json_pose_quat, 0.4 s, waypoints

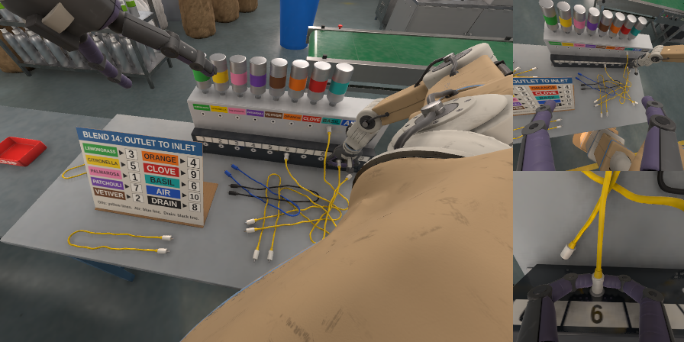R 212 -665 49, 14 -19 -97, 82 57 0, 9, tips 0 -14 129, 0 12 129. L 364 -164 555, 11 -57 -81, -83 -51 25, 126, tips 0 75 146, 0 -74 147. Base. Head -45 52. Camera 65 -56 706, 43 -43 -79, -71 -71 0
{"right": {"position": [0.212, -0.665, 0.049], "rotation": [0.107, 0.458, 0.881, -0.055], "gripper": 0.009, "thumb": [0.000, -0.014, 0.129], "index": [0.000, 0.012, 0.129]}, "left": {"position": [0.364, -0.164, 0.555], "rotation": [0.241, 0.848, -0.434, 0.186], "gripper": 0.126, "thumb": [0.000, 0.075, 0.146], "index": [0.000, -0.074, 0.147]}, "base": [0.000, 0.000, 0.000], "head": [-0.785, 0.909]}

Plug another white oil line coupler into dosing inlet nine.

{"right": {"position": [0.217, -0.671, 0.050], "rotation": [0.110, 0.459, 0.880, -0.057], "gripper": 0.000, "thumb": [0.000, 0.004, 0.118], "index": [0.000, -0.014, 0.110]}, "left": {"position": [0.365, -0.165, 0.555]}}
